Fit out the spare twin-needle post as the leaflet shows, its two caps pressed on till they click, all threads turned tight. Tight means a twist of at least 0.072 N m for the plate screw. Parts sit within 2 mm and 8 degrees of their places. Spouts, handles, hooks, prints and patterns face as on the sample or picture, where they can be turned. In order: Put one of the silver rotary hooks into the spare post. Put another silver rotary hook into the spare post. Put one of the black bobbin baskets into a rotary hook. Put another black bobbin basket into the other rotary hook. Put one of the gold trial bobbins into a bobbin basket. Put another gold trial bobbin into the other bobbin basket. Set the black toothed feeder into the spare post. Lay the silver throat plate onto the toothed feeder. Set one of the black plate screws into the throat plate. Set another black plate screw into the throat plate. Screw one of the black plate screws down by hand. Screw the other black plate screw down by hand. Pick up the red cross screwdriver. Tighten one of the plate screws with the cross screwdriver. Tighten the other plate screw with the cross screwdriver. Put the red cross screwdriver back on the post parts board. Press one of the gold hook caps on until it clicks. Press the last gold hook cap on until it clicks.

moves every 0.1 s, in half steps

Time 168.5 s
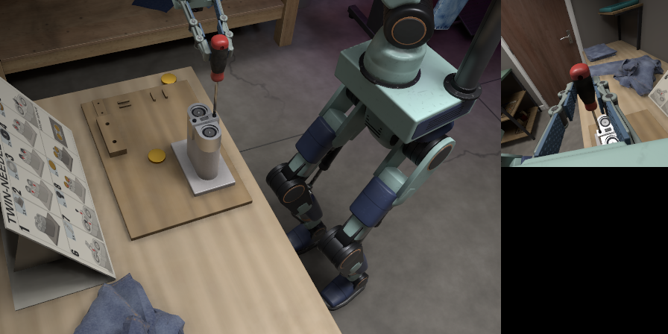C550 R500679472530525408405499469031e550611524

R504510501504538499500
R504510501504538499500
R504510499503538497500
R504510499505538497500
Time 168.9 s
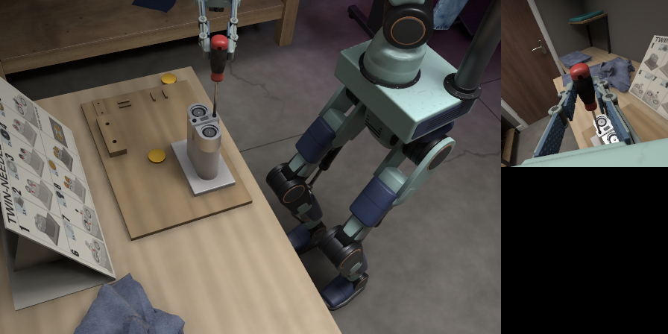C550 R501679472506524403400499493031e563603524

R504510501505538497500
R504510501503538497500
R504510501503540497500
R504510499505536497500
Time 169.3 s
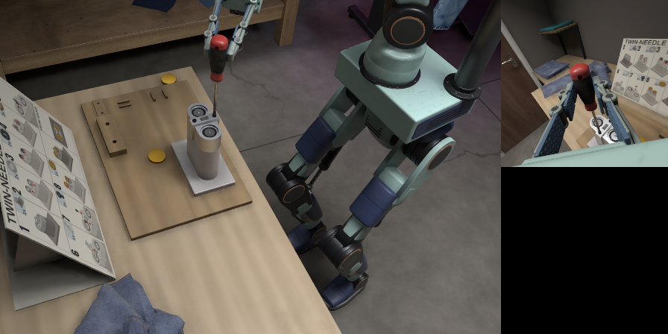C550 R503679472475524406403500525031e577597522

R502510500505522497500
hold
R497510503503504495500
hold
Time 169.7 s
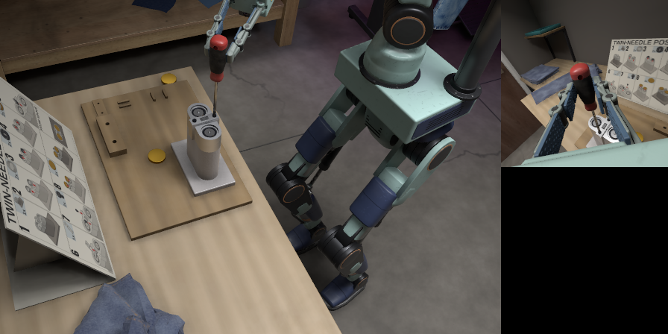C550 R503678472467524409406500534031e582596521

R500508500503502497500
R498502500504494499500
R498492500504488499500
R499482502503490497500
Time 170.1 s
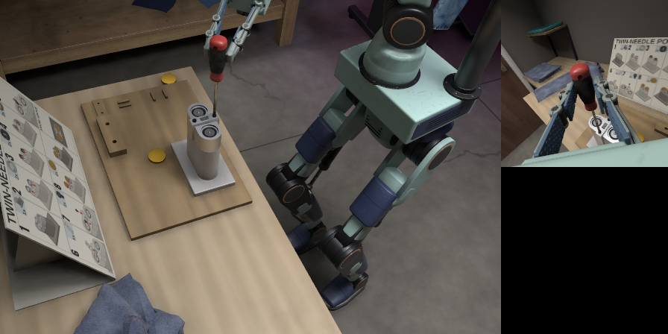C550 R502678472471525408405500530031e581596521

R500476502502494500500
R496484499500490500500
R486494495498480500500
R475500492498464500500
